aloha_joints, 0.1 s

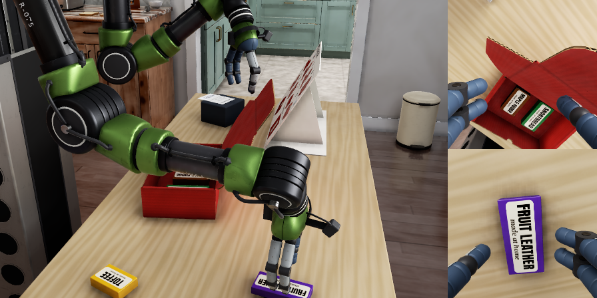R joints 9 13 75 40 -88 90, 551 -226 53, 0 0 -100, -18 -98 0, 65, tips 0 -42 145, 12 41 147, -12 40 147. L joints 16 -10 138 37 -106 132, 384 240 263, 0 1 -100, 64 -77 -1, 70, tips 0 44 145, 12 -43 147, -12 -43 147. Torso joints 719. Base. Camera 586 -920 600, -19 89 -41, 98 21 0
[0.273, -0.170, 2.407, 0.649, -1.842, 2.299, 0.56, 0.000, 0.044, 0.145, 0.012, -0.043, 0.147, -0.012, -0.043, 0.147, 0.163, 0.229, 1.314, 0.701, -1.538, 1.567, 0.52, 0.000, -0.042, 0.145, 0.012, 0.041, 0.147, -0.012, 0.040, 0.147, 0.719, 0.000, 0.000, 0.000]

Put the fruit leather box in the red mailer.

[0.273, -0.169, 2.406, 0.649, -1.842, 2.299, 0.57, 0.000, 0.045, 0.145, 0.012, -0.044, 0.147, -0.012, -0.044, 0.147, 0.163, 0.235, 1.223, 0.705, -1.471, 1.512, 0.52, 0.000, -0.042, 0.145, 0.012, 0.041, 0.147, -0.012, 0.040, 0.147, 0.719, 0.000, 0.000, 0.000]
